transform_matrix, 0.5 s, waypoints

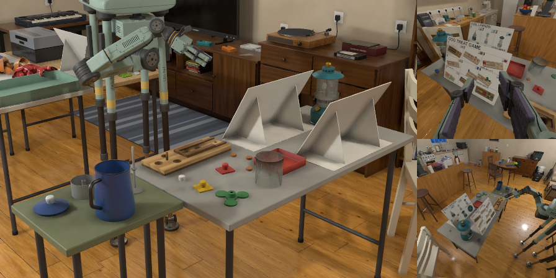R 634 127 345, 61 63 -49, 72 -70 0, 46. Base. Camera 2774 -919 920, -83 41 -37, 44 90 0
matrix: 0.340 0.716 0.610 0.634 0.347 -0.698 0.627 0.127 0.874 -0.001 -0.485 0.345; gripper: 0.046
base: 0.000 0.000 0.000

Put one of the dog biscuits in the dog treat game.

matrix: 0.341 0.716 0.609 0.635 0.346 -0.698 0.627 0.126 0.874 -0.003 -0.486 0.344
base: 0.064 -0.067 0.145
